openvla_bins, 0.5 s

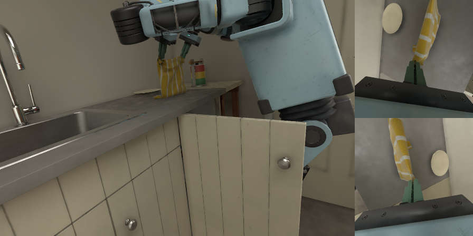R 32 -353 1039, -38 84 38, -75 -52 40, 2. L -77 -304 901, -19 74 64, 76 53 -39, 3. Base. Camera 1064, -12 -96 -26

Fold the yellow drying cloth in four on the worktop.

163 171 124 118 132 115 0 163 171 124 118 132 116 14 128 128 128
